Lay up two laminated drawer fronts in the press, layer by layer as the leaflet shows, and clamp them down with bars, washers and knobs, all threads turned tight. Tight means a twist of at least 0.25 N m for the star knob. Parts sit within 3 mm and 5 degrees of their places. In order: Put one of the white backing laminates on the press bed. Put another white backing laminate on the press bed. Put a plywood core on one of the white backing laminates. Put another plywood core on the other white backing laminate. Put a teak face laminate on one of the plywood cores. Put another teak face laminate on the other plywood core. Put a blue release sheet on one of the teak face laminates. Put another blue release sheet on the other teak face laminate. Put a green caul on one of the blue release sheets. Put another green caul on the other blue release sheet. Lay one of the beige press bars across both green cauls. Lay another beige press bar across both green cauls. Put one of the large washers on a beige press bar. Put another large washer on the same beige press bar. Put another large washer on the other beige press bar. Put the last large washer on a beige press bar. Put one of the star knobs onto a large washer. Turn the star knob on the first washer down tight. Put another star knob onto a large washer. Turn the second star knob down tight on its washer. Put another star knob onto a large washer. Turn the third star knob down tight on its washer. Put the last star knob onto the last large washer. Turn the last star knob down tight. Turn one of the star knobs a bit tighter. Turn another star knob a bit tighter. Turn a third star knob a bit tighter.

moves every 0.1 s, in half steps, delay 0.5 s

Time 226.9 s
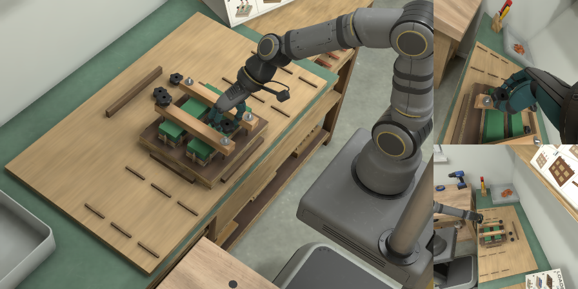C552 R519786490500600500408500461027t513519604i518559605m503559605e601697475

R500524500498500501500
R500520500
R501520502
R499514503
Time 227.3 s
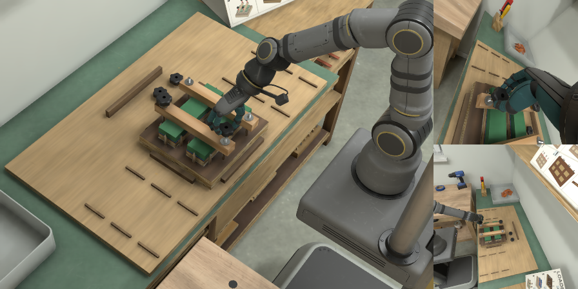C552 R519791490500600500408500461027t513519604i518559605m503559605e599697476

R499510503500506500500
R498506501500540500500
R498506501500574500500
R499506503500578500500
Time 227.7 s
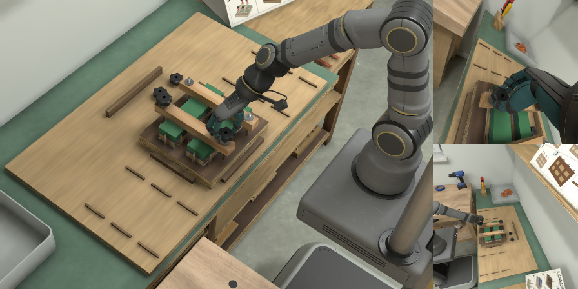C552 R519794489500600500408500461027t512518604i518558605m503559605e597698478

R499506503500560500500
R499506503500540500500t505533487i499480493m501488496
R499506503499530498500
R499506503499526498500
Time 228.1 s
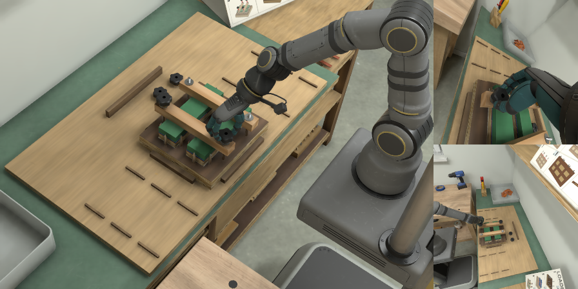C552 R519795489500600500401500484027t511518604i518557605m504558605e599697476

R499506503499526498500
R501506502500526500500
R500506500500526500500t506533487
R500506500500524500500
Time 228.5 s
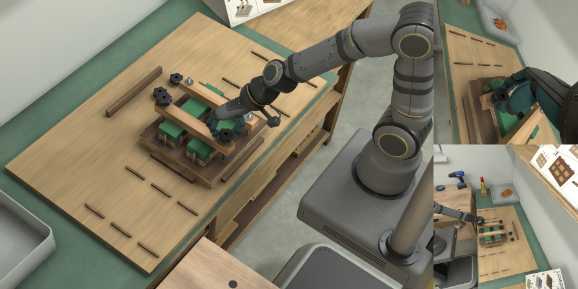C552 R519795490500600500400500506027t511518604i518558605m505559605e601697473

R500506500499524498500
R500506500499528498500
R500506500501534497500
R498506501502540499500
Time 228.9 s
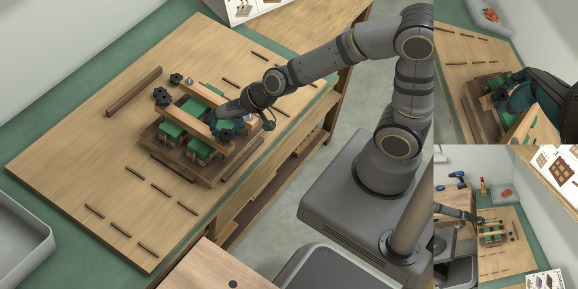C552 R519795490500600500402500520027t512518604i518558605m505559605e602696472

R499506503502542499500
R499504503501544502500t508533487
R499504503501544502500
R499506503500554500500
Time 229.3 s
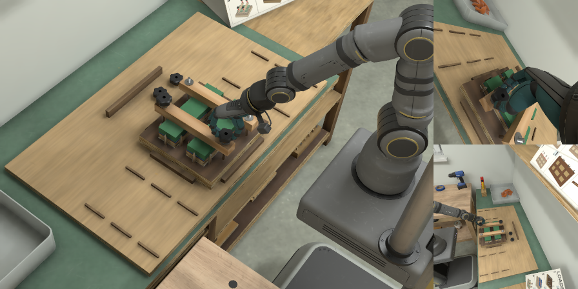C552 R519795490500600499406501534027t511518604i518558605m505559605e602696471

R498506501500578500500e462508479
R498506501499604498500
R498504501502620499500
R498506501502612499500
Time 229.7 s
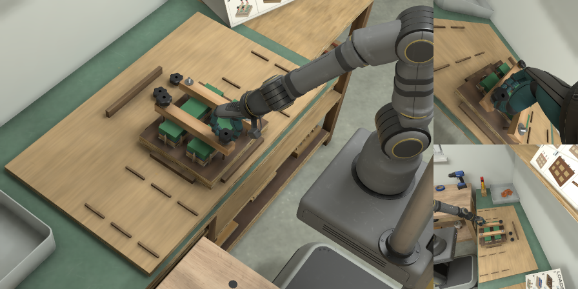C552 R519795490500600499417500555027t512518604i518558605m505559605e601697470

R498506501502578499500
R498506501500540500500
hold
hold
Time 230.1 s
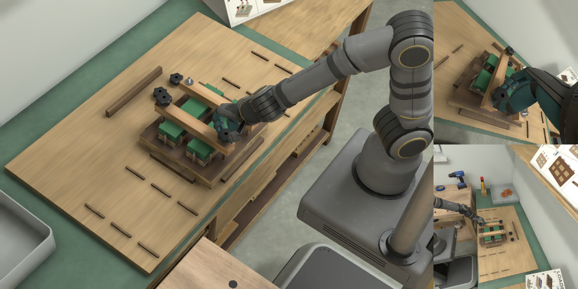C552 R519795490500600499454501589027t513518604i518558605m505559605e594698467

hold
Rt504521494i499487496m499493498
Rt501504500i500498500m500499500
Rt500499500i500501500m500501500
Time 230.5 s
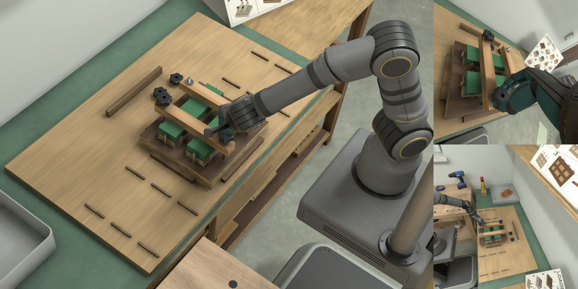C552 R519795490500600500485500599027t513518604i518558605m505559605e588700464

Rt500499500i500501500m501501500
Rt500499500i500502500m500502500
R500500500t500498500i500502500m500502500
Rt500493500i500507500m500508500
Rt500491500i500511500m499511500
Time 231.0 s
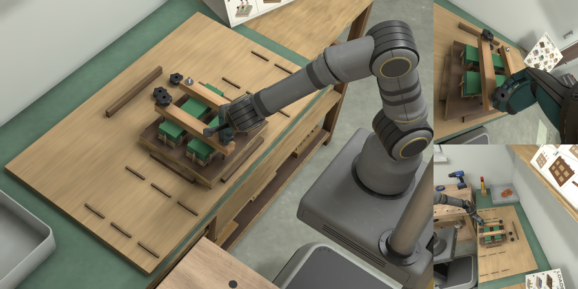C552 R519795490500600500486500599029t513517604i518559605m504559605e588700464

Rt500493500i500508500m499508500
Rt500497500
hold
hold
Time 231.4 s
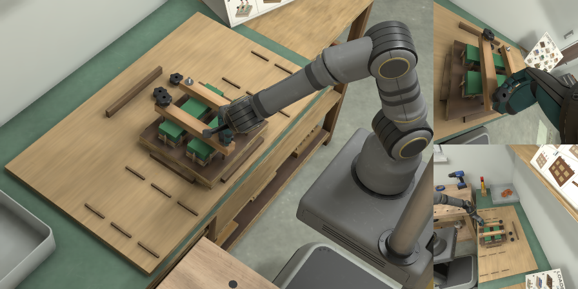C552 R519796490500600500486500599036t513514604i518563605m505563605e587701464

R500500504
R500504509
R501504515
R500504518
R494502519500498500500
R478502518500494500500
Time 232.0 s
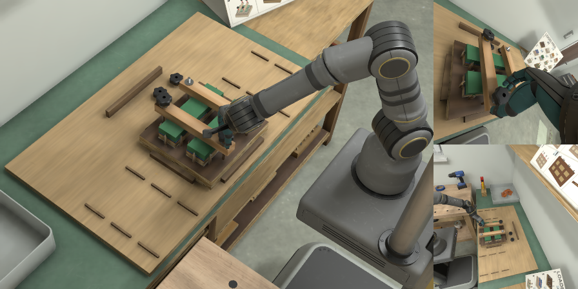C552 R519796490500600500486500599050t513508604i518570605m504571605e587701464

R465500520500490500500
R463500528500488500500t500503500
R471500539500486500500t501505500
R488500547500486500500t501507500
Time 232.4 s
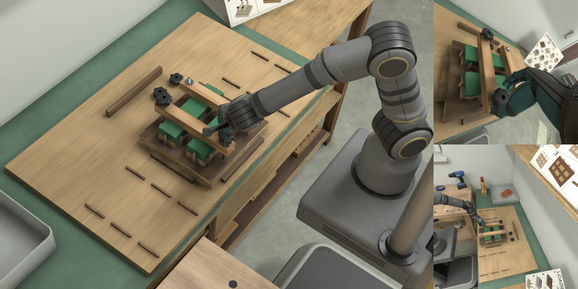C552 R519796492500600500485500599051t513507604i518570605m504571605e587701464

R506500546500486500500t500508500
R526500538500486500500t498509500
R538500526500486500500t495507500
R546502506500484500500t493504500
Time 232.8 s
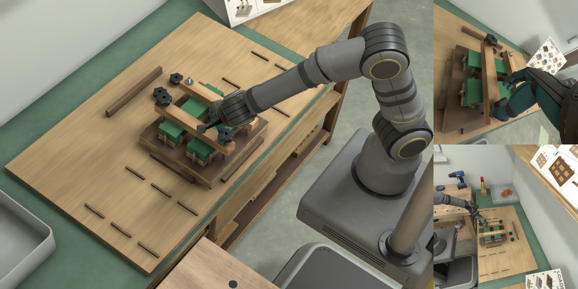C552 R513797495500600500479500598055t513503604i518570605m504571605e584702465

R542502486500484500500t491498500
R532502466500484500500t492494500
R516502456500484500500t494490501
R495502451500484500500t498487501
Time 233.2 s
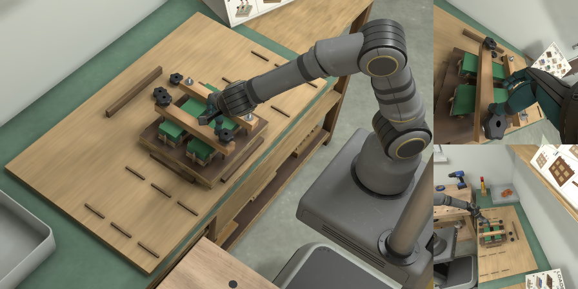C552 R515796502500600500472500596044t519514604i518570605m504571605e586701467

R477502458500486500500t502487501
R461500468500486500500t505489500
R452500484500486500500t508494500
R451500505500486500500t509498500
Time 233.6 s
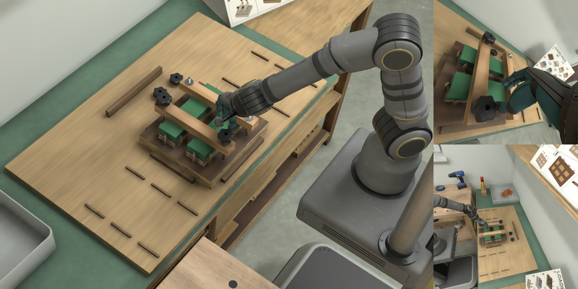C552 R520797499500600500464500593041t508517604i518570605m504571605e592699467

R458500523500486500500t509503500
R472500537498486501500t507506500
R489500544499486503500t504507500
R508500543501486502500t500508500
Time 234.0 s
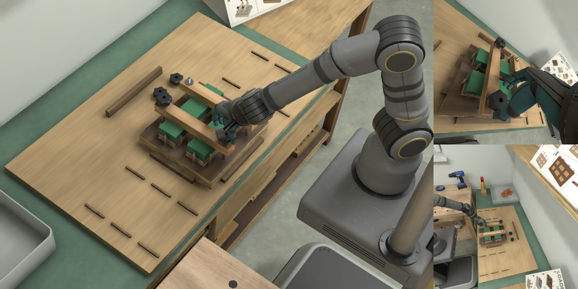C552 R516797493500600500456500590057t506501604i518570605m504571605e590699466

R527500536500486500500t497508500
R540500522500484500500
R547502505500484500500t493502501
R543502483500484500500t491496501
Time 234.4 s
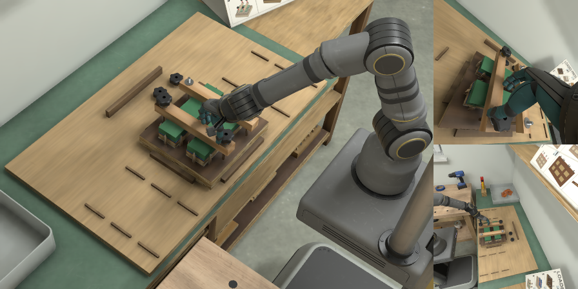C552 R510797496500600499449501586056t518502604i518570605m504571605e587701467

R534504465500484500500t489490501
R516504452500484500500t491485501
R494502449500484500500t497483500
R475500454500484500500t501486500
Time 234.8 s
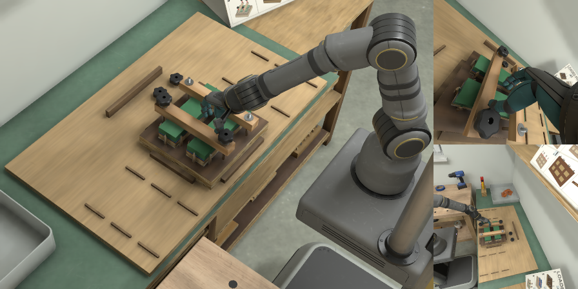C552 R514796501500600499443500582040t521518603i518570605m504571605e591699469

R460500469500486500500t506491500
R453500486500486500500t508496501
R453500504500486500500t509501501
R460500523500486500500t508504501
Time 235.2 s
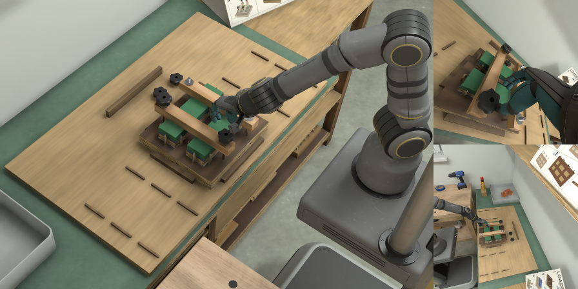C552 R518797495500600499436500577048t505510604i518570605m504571605e595698469

R474500538500486500500t506508501
R493500544500486500500t502510500
R511500544501486502500t498512500
R529500535501486502500t495510500
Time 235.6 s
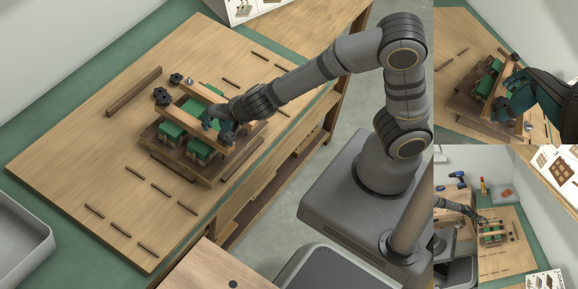C552 R512797491500600500430500571060t510498604i518570605m504571605e591699468

R542502521500484500500t493506500
R547504501500484500500t491499500
R545504482500484500500t489492501
R533504463500484500500t489486501
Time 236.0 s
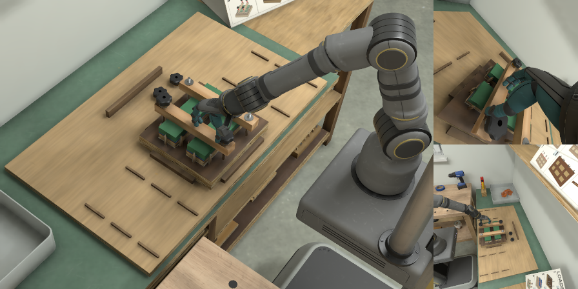C552 R508797496500600500424500566052t523506604i518570605m504571605e589700469

R516502452500484500500t494481501
R492500448500484500500t499483500
R475500454500484500500t504487500
R460500469500486500500t507493501
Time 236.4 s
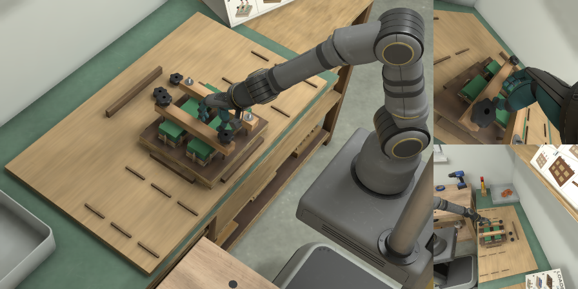C552 R514797499500600500420500560034t513524603i518570605m504571605e594698470

R453500488500486500500t509499501
R454500507498486501500t510503501
R461500524498486501500t507507501
R477500539500486500500t503509500
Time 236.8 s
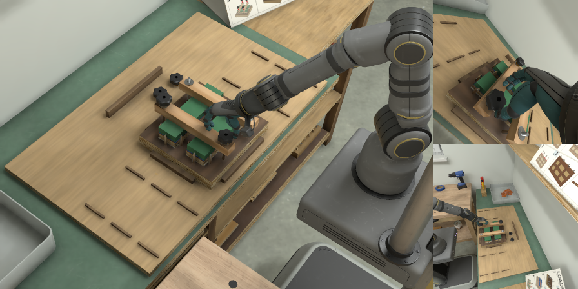C552 R515797491500600500415500552056t503502603i518570605m504571605e596698470

R494500546500486500500t499510500
R515500544500486500500t496510500
R531502536500484500500t491507500
R545502518500484500500t489501500
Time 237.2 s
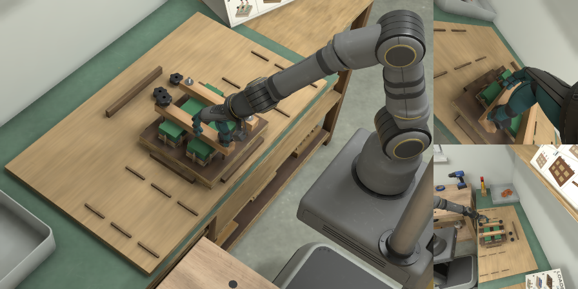C552 R508797491500600500410500544059t518499604i518570605m504571605e591699470

R550504497500484500500t489494501
R544504476500484500500t491489501
R531504460500484500500t496486501
R511502452500484500500t500487500
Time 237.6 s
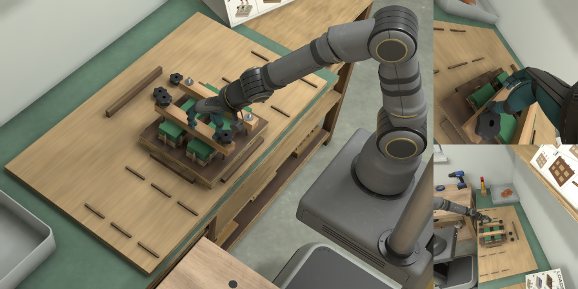C552 R509797497500600500407500537040t520518603i518570605m504571605e591699475

R493500450500486500500t505490500
R474500457500486500500t508494501
R465500466500488500500t510499501
R465498471498492501500t512503501
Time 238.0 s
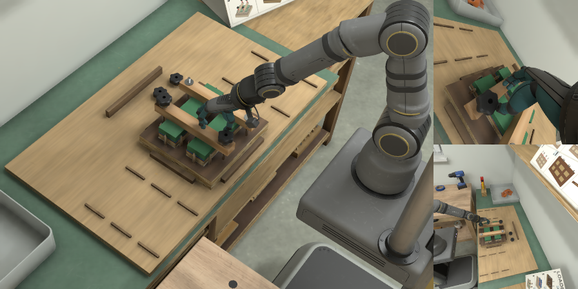C552 R515797495500600500405500530045t505513604i518570605m504571605e597698475

R472498476t510508501
R485498483t506510501
Rt500506500
Rt497504500
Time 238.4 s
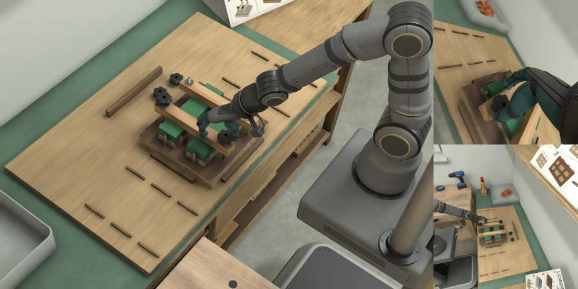C552 R512798487500600500402500522060t510498604i518570605m504571605e596698475

hold
hold
R495468503t499501500i499499500m500499500
R485438505t499504500i499497500
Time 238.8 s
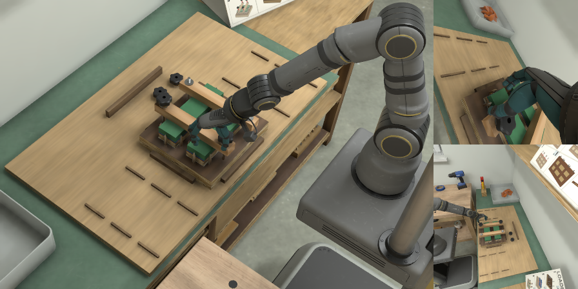C552 R509798484500600500402500521052t517506605i518570605m504571605e594698474

R450432516500506500500t499501500i500499500
R412452526500510500500
R381478540500516500500
R371492554500518500500
R376498569500520500500
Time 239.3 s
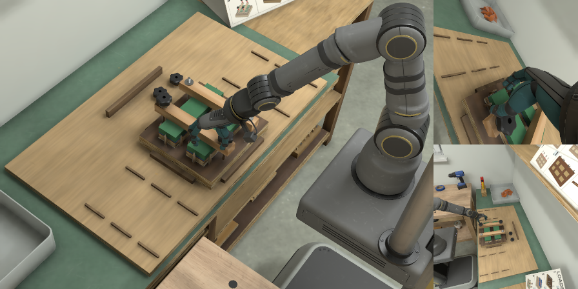C552 R509794484500600500402500521048t513509604i518570605m504570605e596698474

R383498584501522502500
R398500601503524501500
R415500615503526501500
R440500629503526501500
